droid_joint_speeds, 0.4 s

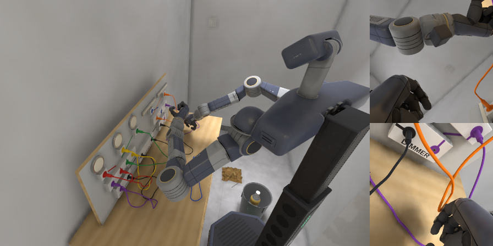R joints -10 84 -123 50 63 -47 70, 622 60 41, 3 -14 -99, 98 20 0, 6, tips 18 32 105, 18 62 106, 6 43 73, -10 40 65, -21 39 59. L joints 78 67 -105 101 30 21 -62, 575 207 296, 98 -5 19, 5 100 0, 11, tips 17 -28 106, 17 -65 108, 6 -43 75, -10 -40 66, -21 -39 59. Torso joints 640. Base. Camera -244 697 878, 67 -45 -59, -55 -84 2

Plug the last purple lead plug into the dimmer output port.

[-0.13, -0.18, -0.09, -0.30, 0.03, 0.12, 0.02, 0.92, 0.001, 0.003, 0.000, -0.002, 0.004, 0.001, 0.000, 0.000, -0.002, 0.000, 0.000, -0.001, 0.000, 0.002, 0.001, 0.00, 0.02, 0.01, 0.02, 0.01, -0.01, 0.01, 0.88, 0.000, 0.000, 0.000, 0.000, 0.000, 0.000, 0.000, 0.000, 0.000, 0.000, 0.000, 0.000, 0.000, 0.000, 0.000, -0.008, 0.000, 0.000, 0.000]
